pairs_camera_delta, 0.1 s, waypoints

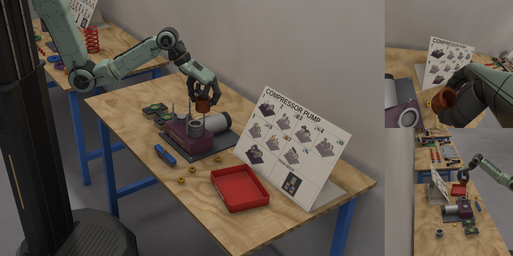R 37 -105 1732, 0 84 54, 95 18 -27, 47, tips 20 24 148, 31 90 150, 9 90 149, -14 51 67. Base. Camera 1103, -1 -84 -54

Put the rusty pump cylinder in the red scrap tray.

position x=+16 y=+13 z=-22 rotation rx=-0.3 ry=-3.0 rz=-2.6 grip=-15 thumb thumb_x=+2 thumb_y=+24 thumb_z=-6 index index_x=-1 index_y=-13 index_z=-2 middle middle_x=+0 middle_y=-12 middle_z=-3 ring ring_x=+0 ring_y=+0 ring_z=+0 | base forward=-1 left=+0 turn_left=+0.0
